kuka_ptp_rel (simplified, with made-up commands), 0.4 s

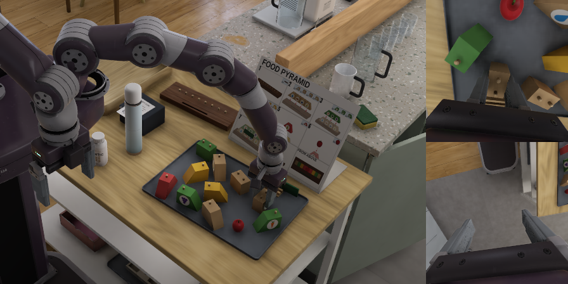R joints -22 -4 20 111 0 53 22, 343 -71 432, 0 0 -100, 0 100 0, 94. L joints 40 79 13 57 0 31 54, 432 496 39, 0 0 -100, -100 -6 0, 32. Torso joints 771. Base. Camera 1055 -531 1284, -47 59 -66, 74 67 7

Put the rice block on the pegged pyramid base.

R: PTP_REL {A1 0.00, A2 -0.11, A3 0.01, A4 0.11, A5 0.00, A6 -0.04, A7 -0.01}
L: PTP_REL {A1 1.28, A2 -7.87, A3 2.18, A4 6.68, A5 -0.01, A6 -1.07, A7 -2.53}
L: GRIP(25.9)
